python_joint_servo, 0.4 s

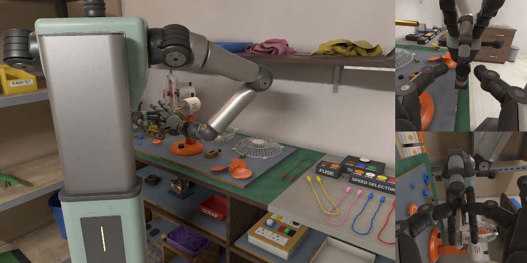R joints 44 67 -120 120 55 14 43, 412 -142 975, 69 72 0, 0 0 100, 16, tips 0 -20 129, 23 79 145, 0 13 130, -23 87 141. L joints 66 -4 -104 36 -71 86 82, 419 -138 972, -67 -75 2, -75 67 0, 34, tips 0 27 145, 23 -103 129, 0 -25 146, -23 -103 129. Torso joints 808. Base. Camera -948 -237 1369, 95 -6 -31, -7 -100 -2
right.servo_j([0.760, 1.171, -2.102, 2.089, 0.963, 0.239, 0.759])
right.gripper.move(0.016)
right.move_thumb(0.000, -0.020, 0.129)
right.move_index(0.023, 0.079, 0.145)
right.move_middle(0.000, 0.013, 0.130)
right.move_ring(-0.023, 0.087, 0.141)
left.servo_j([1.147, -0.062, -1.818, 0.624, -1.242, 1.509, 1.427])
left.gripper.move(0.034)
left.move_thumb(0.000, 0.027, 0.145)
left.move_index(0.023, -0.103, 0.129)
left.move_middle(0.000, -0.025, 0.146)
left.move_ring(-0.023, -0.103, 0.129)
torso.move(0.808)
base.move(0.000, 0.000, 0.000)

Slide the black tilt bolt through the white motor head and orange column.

right.gripper.move(0.001)
right.move_thumb(0.000, -0.008, 0.123)
right.move_middle(0.000, -0.008, 0.115)
right.move_ring(-0.023, 0.089, 0.140)
left.servo_j([1.147, -0.062, -1.819, 0.624, -1.241, 1.510, 1.428])
left.gripper.move(0.012)
left.move_thumb(0.000, 0.016, 0.145)
left.move_index(0.023, -0.102, 0.129)
left.move_middle(0.000, -0.015, 0.146)
left.move_ring(-0.023, -0.102, 0.129)
